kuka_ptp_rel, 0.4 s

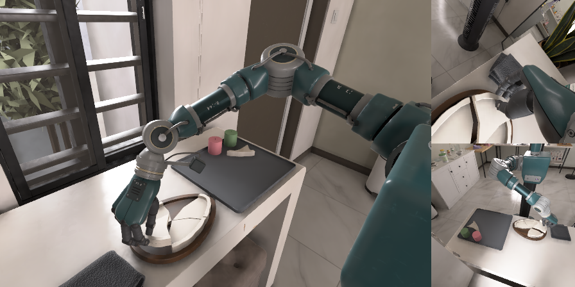R joints 104 6 -116 86 -47 42 130, 455 177 66, 3 -8 -100, -31 95 -8, 6, tips 15 36 124, 24 56 125, 6 58 125, -10 43 56, -22 42 51. Torso joints 618. Base. Camera 109 356 514, 58 -65 -49, -72 -69 6

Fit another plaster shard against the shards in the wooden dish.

PTP_REL {A1 0.36, A2 -1.60, A3 -2.87, A4 0.69, A5 -1.99, A6 -3.42, A7 3.25}
GRIP(0.0)
